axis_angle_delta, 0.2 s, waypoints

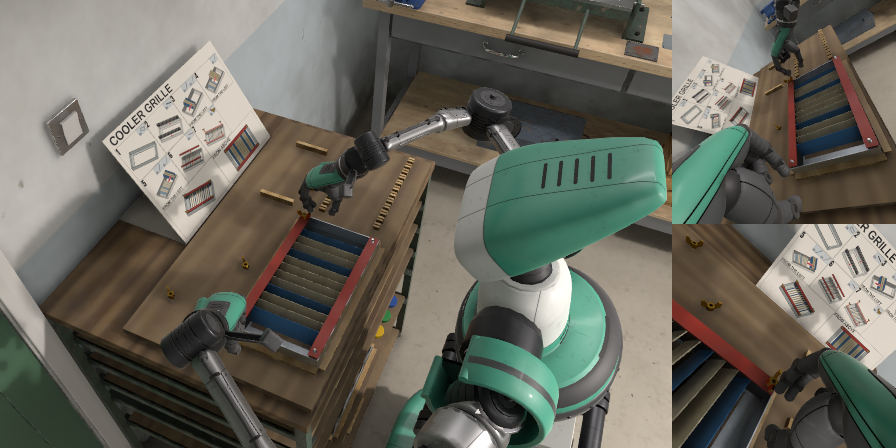R 509 -161 93, 0 0 -100, 100 6 0, 33, tips 14 23 124, 23 71 125, 6 71 126, -10 39 64, -22 39 59. L 470 256 201, 0 -6 -100, -33 94 -5, 12, tips 15 -28 124, 15 -66 126, 7 -44 74, -10 -40 66, -21 -39 60. Base. Camera 121 662 1080, 26 -60 -75, -91 -41 1

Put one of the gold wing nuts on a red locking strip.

right position: 2.0 2.3 0.6; rotation: 0.00 0.00 1.00 4.5; gripper: 3.1; thumb: 0.0 0.0 0.0; index: 0.0 -0.5 -0.1; middle: 0.0 0.0 0.0; ring: 0.0 0.1 0.1; little: 0.1 0.0 0.1
left position: 0.0 0.1 -0.1; gripper: 1.2; thumb: 0.0 0.0 0.0; index: 0.0 0.0 0.0; middle: 0.0 0.0 0.0; ring: 0.0 0.0 0.0; little: 0.0 0.0 0.0
base: 0.0 0.0 0.0
